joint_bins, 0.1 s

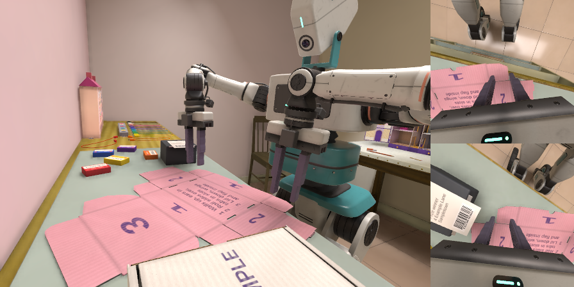R joints 116 50 -114 116 -74 77 -132, 401 -200 853, -2 7 -100, -21 98 7, 42. L joints 95 42 -87 129 -84 89 -81, 331 120 853, 2 -7 -100, -21 97 -7, 42. Torso joints 249. Base. Camera 767 433 1072, -56 -80 -21, -82 56 6

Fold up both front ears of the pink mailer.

125 128 127 129 125 125 129 84 125 128 125 129 123 126 128 83 128 128 128 128
